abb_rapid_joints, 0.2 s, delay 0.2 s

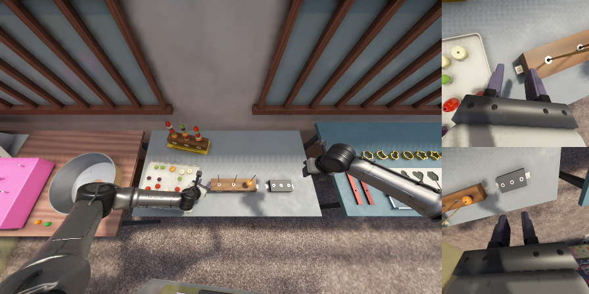R joints 69 66 -94 111 73 -71 48, 436 -355 318, 0 0 -100, 0 -100 0, 24. L joints 38 36 -103 98 -11 -49 -92, 383 121 97, 58 -25 -78, -39 -92 0, 41. Torso joints 553. Base. Head 6 64. Camera 221 6 941, 43 4 -90, 10 -99 0
T_ROB_R: MoveAbsJ [69.0,65.7,-94.3,110.7,72.9,-71.4,48.2], vmax, fine, tool0;
T_ROB_R: g_MoveTo 24.2;
T_ROB_L: MoveAbsJ [38.1,36.2,-102.9,98.1,-11.4,-48.5,-92.2], vmax, fine, tool0;
T_ROB_L: g_MoveTo 40.9;
Set_torso [553.2];
Set_base [0.0,0.0,0.0];
Set_head [5.8,64.3];

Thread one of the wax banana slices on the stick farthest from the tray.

T_ROB_L: MoveAbsJ [45.1,41.2,-105.7,88.7,-8.2,-28.0,-96.6], vmax, fine, tool0;
Set_base [0.0,-0.1,0.0];
Set_head [5.9,64.3];
